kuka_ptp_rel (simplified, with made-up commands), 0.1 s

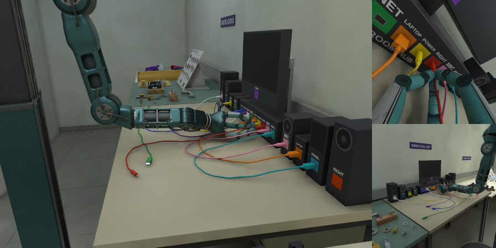R joints 17 3 84 56 -29 17, 607 -149 893, 85 -51 -11, -45 -82 36, 1, tips 0 -8 152, 8 5 153, -8 5 153. Torso joints 696. Base. Camera 42 -922 1210, 36 88 -30, 92 -38 -3

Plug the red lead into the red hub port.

PTP_REL {A1 -0.02, A2 -0.06, A3 0.11, A4 -0.06, A5 0.00, A6 0.07}
GRIP(17.8)
SET_thumb({thumb_x 0.0, thumb_y -9.2, thumb_z 2.0})
SET_index({index_x 10.1, index_y 6.1, index_z 3.0})
SET_middle({middle_x -10.2, middle_y 6.1, middle_z 3.0})
